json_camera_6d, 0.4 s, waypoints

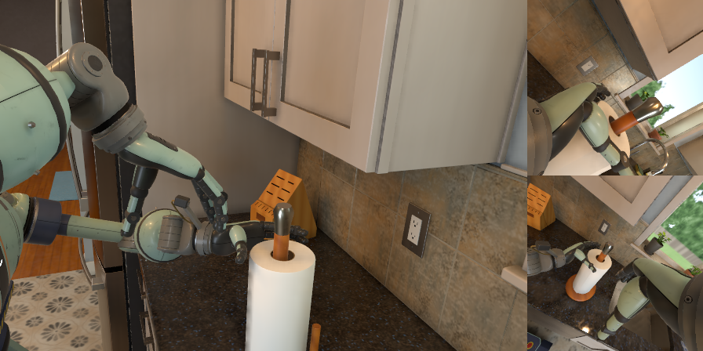R -123 65 550, -5 94 33, 93 -8 36, 96, tips 15 -12 123, 21 106 124, 4 106 125, -13 107 122. L 26 132 731, 66 24 -71, -75 17 -64, 96, tips 15 33 110, 21 -123 113, 4 -124 114, -12 -124 111. Camera 669, 5 -94 -33
{"right": {"position": [-0.123, 0.065, 0.550], "rotation": [-0.369, -0.321, 0.873, 0.928, -0.076, 0.364], "gripper": 0.096, "thumb": [0.015, -0.012, 0.123], "index": [0.021, 0.106, 0.124], "middle": [0.004, 0.106, 0.125], "ring": [-0.013, 0.107, 0.122]}, "left": {"position": [0.026, 0.132, 0.731], "rotation": [0.032, -0.957, -0.289, -0.747, 0.170, -0.643], "gripper": 0.096, "thumb": [0.015, 0.033, 0.110], "index": [0.021, -0.123, 0.113], "middle": [0.004, -0.124, 0.114], "ring": [-0.012, -0.124, 0.111]}}

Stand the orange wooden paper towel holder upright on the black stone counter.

{"right": {"position": [-0.123, 0.065, 0.550], "rotation": [-0.368, -0.321, 0.872, 0.928, -0.077, 0.364], "gripper": 0.096, "thumb": [0.015, -0.012, 0.123], "index": [0.021, 0.106, 0.124], "middle": [0.004, 0.106, 0.125], "ring": [-0.013, 0.107, 0.122]}, "left": {"position": [0.047, 0.089, 0.686], "rotation": [0.052, -0.942, -0.331, -0.747, 0.183, -0.639], "gripper": 0.096, "thumb": [0.015, 0.030, 0.112], "index": [0.021, -0.123, 0.112], "middle": [0.004, -0.124, 0.114], "ring": [-0.012, -0.124, 0.111]}}
